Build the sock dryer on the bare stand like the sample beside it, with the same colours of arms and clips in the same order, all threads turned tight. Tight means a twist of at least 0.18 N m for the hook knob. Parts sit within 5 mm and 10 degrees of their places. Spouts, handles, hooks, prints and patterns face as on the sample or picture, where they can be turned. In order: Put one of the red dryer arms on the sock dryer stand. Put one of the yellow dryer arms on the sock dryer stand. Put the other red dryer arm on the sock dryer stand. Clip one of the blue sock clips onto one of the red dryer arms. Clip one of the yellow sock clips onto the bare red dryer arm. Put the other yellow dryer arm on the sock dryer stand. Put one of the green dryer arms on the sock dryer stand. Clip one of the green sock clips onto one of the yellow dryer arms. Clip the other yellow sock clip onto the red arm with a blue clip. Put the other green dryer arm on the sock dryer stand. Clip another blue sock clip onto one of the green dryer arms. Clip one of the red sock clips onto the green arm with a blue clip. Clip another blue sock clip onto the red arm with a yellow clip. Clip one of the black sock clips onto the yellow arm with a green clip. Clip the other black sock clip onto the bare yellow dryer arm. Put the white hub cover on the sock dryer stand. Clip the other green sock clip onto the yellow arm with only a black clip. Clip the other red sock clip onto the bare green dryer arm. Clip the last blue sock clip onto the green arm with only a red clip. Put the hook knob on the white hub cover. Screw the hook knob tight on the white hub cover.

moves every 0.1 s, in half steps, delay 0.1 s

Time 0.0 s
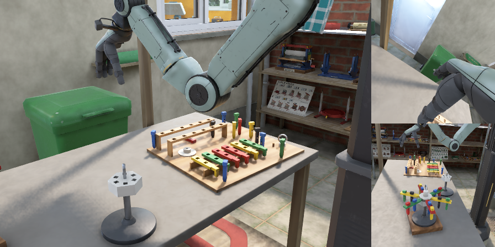C520 R437557525500600500437500577115t519487648i527625649m505626650r484626645e514556469

hold
Rm500498500
Ri497500500m500477498r500488501
Ri495500500m501448482r500451492
Ri493500499m502435455r502429465
Rm502451449r503438437
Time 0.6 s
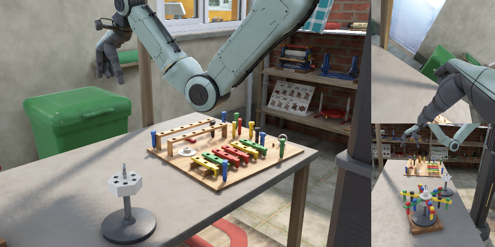C520 R437557525500600500437500577093t519487648i523624649m506574632r483578637e514556469

Rm502478463r503470443
hold
Rm501498492r500500491
Rm500500494r500500498
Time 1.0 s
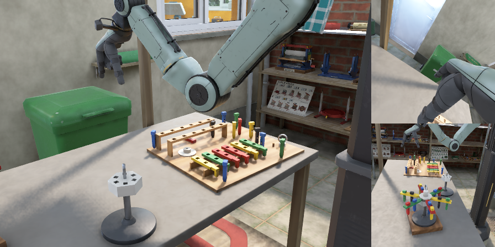C520 R437557525500600500437500577080t520487647i520621650m508552594r486548581e514556469

B496500496
B485500485
B472501470
R509494495 B461502458
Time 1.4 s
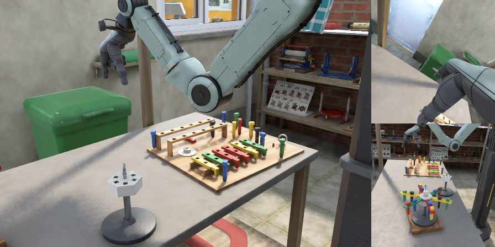C520 R445558528501600500440501580080t520487647i520621650m508553590r486548580e521556467

R512492495 B454502452
B450502450
B452502451
R496502501 B459502457
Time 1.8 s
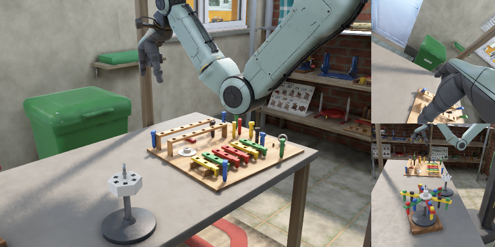C520 R474557529500600500452500588080t520487647i520621650m508553590r486548580e536556461

B469501468
B481501482
R495504504
R493504504
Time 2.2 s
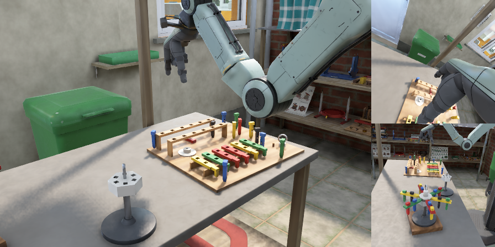C520 R491556527499600500459500591080t520487647i520621650m508553590r486548580e550556453

hold
hold
hold
R505490496
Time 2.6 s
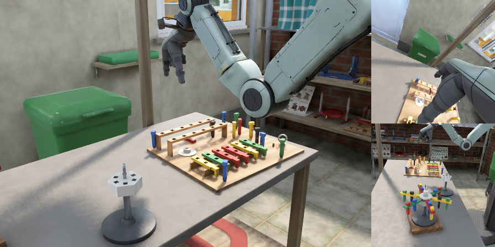C520 R489557528500600500459500591080t520487647i520621650m508553590r486548580e549556453

R502488499
R501482502500502500500
R507478502500506500500t500502500i500499500
R519486497500512500500t500505501i500496500
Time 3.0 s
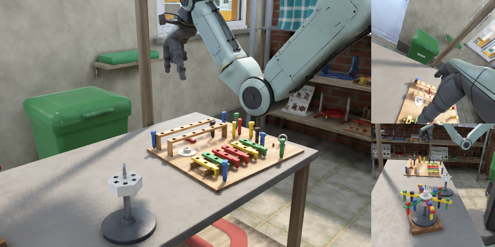C520 R490553528500600500461500592079t520487648i520620650m508553590r486548580e548554455

R527502495500518500500t500508501i500493500
R530518495500522500500t500510501i500494499
R530528495499522498500t500511500
R530536495499522498500t500511500i500495499
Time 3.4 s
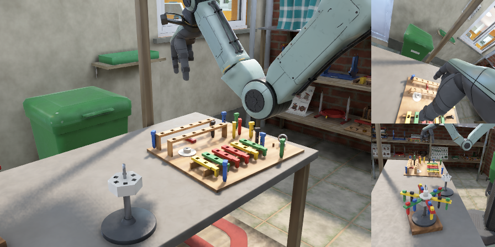C520 R497556527500600500476500597063t520499649i520610650m508553590r486548580e550557452

R533538496500524500500t500511500i500493500
R533538496500522500500t499511500i499490500
R533540496502522499500t500511500i500489500
R533542496502522499500t500510500i500489500
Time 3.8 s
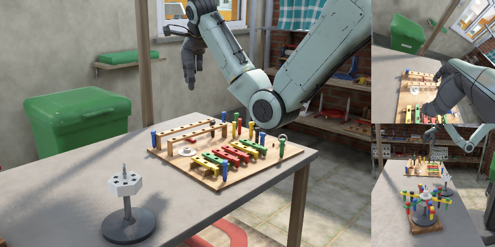C520 R504565526499600500494500600045t519512649i520600650m508553590r486548580e555562446

R530540495500522500500t500510500i500490500
R530540495499522498500t500509500i500489500
R533540496499522498500t500509500i500489500
R533540496500522500500t500509500i500489500
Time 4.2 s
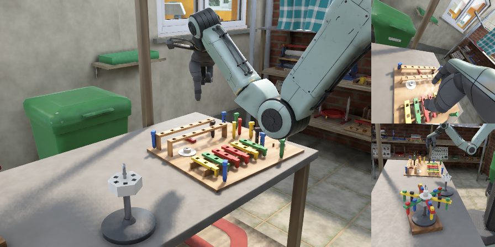C520 R510573525500600500509500600029t519522649i520588650m508553590r486548580e558565443

R532542494500524500500t500510500i500494500
R530540495502524499500t500505500
R531540497502522499500t501508498i502488497m500500498r500500498
R531540497500522500500t500500499i500497500m500499500r500500499
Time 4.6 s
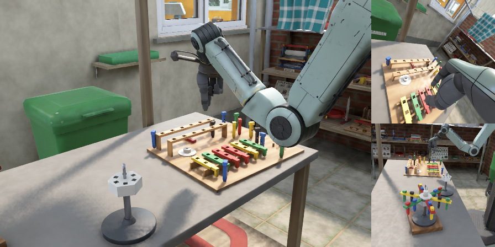C520 R518582524500600500526500596016t519531649i520581650m508553590r486548580e562568438

R533542496499522498500t500502500i500499500m500500501
R533540496499522498500t500507499i500495499m500500499
R532540494500522500500t500498501i500501500m500501500r500500501
R530540495500522500500t500500501
